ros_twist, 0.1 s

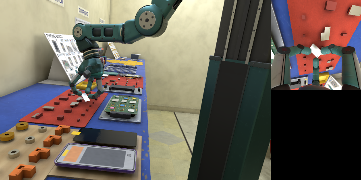R 380 -275 34, 16 -15 -97, 64 -73 22, 29, tips 0 -23 136, 20 12 137, -20 11 137. Base. Camera 474 457 262, -38 -89 -25, -93 37 9

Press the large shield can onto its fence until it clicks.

twist: {linear: {x: -0.042, y: 0.032, z: -0.002}, angular: {x: -0.26, y: 0.14, z: 1.42}}
gripper: {position: 0.026}
thumb: {thumb_x: 0.000, thumb_y: 0.000, thumb_z: 0.000}
index: {index_x: 0.000, index_y: 0.000, index_z: 0.000}
middle: {middle_x: 0.000, middle_y: 0.000, middle_z: 0.000}
cmd_vel: {linear: {x: 0.000, y: 0.000}, angular: {z: 0.00}}
